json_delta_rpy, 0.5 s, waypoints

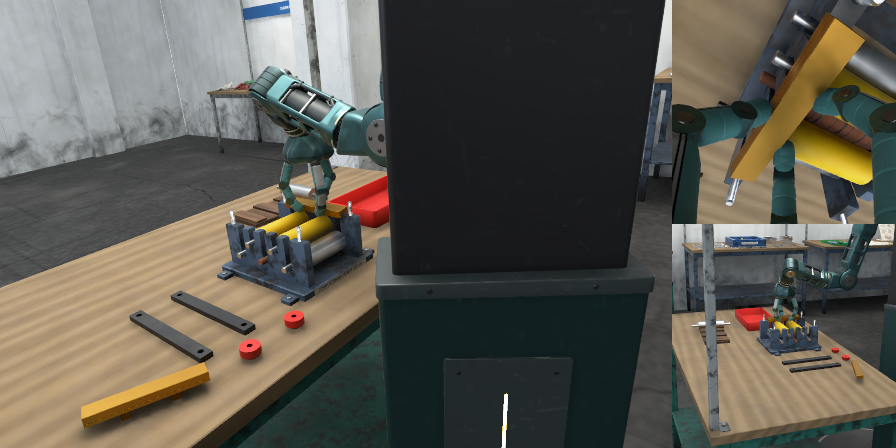R 343 259 109, 0 0 -100, -83 56 0, 37, tips 0 -19 149, 27 16 153, -27 15 153. Base. Camera -551 96 411, 92 13 -36, 10 -99 -9

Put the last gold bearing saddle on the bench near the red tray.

{"arm": {"position": {"x": 2.0, "y": -1.1, "z": 9.1}, "rotation": {"roll": 2.9, "pitch": 5.0, "yaw": 0.0}, "grip": 0.15, "thumb": {"thumb_x": 0.0, "thumb_y": 19.4, "thumb_z": -11.8}, "index": {"index_x": -7.1, "index_y": -4.1, "index_z": -2.7}, "middle": {"middle_x": 5.6, "middle_y": -2.7, "middle_z": -1.3}}}
